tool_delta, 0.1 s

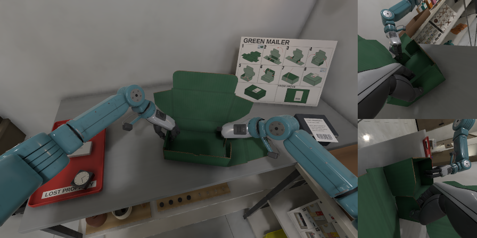R 186 531 411, 0 80 61, -100 -1 2, 0, tips 16 36 124, 20 51 126, 4 50 124. L -53 544 394, -3 100 1, -100 -3 3, 4, tips 18 -48 121, 22 -66 125, 4 -69 123. Base. Head 0 48. Camera 1410, 0 74 67, 100 0 0

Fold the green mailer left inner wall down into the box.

R499501498499501499501t500499500i500501500m500503500 L500500508499500500496t502476486i498522492m500505499 B500500500
